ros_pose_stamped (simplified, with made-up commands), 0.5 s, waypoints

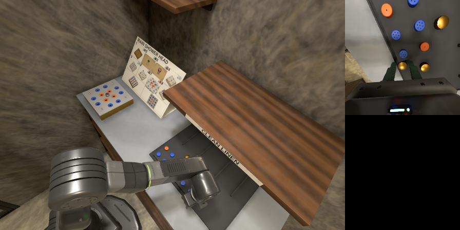R 429 -314 23, 0 0 -100, 90 -43 0, 36. Base. Camera 216 -278 803, 52 32 -79, 63 -77 10
pose: {position: {x: 0.4292, y: -0.3137, z: 0.0231}, orientation: {x: 0.845, y: 0.534, z: 0.001, w: 0.000}}
gripper: {position: 0.0360}
base: {forward: 0.0000, left: 0.0000, turn_left: 0.000}

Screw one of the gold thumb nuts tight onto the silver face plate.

pose: {position: {x: 0.4292, y: -0.3137, z: 0.0231}, orientation: {x: 0.846, y: 0.533, z: 0.001, w: 0.001}}
gripper: {position: 0.0000}
base: {forward: 0.0001, left: 0.0005, turn_left: 0.000}
